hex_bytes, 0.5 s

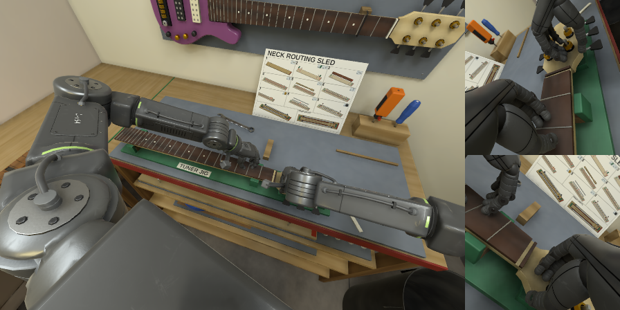R 164 541 291, -7 100 2, 33 0 94, 21, tips 13 22 105, 17 56 105, 3 56 105, -10 59 103, -23 58 92. L 54 533 364, 1 100 0, -97 1 -24, 16, tips 13 -26 104, 18 -55 105, 3 -54 105, -11 -56 102, -23 -58 92. Base. Head 33 52. Camera 615, 0 79 61, 100 0 0

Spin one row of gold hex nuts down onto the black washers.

3558047A8800800800BB88008008008008008008008008008008008008008008008027FC807800800800CA97FA80F7FC800800800800800800800800800800800800800800800800800
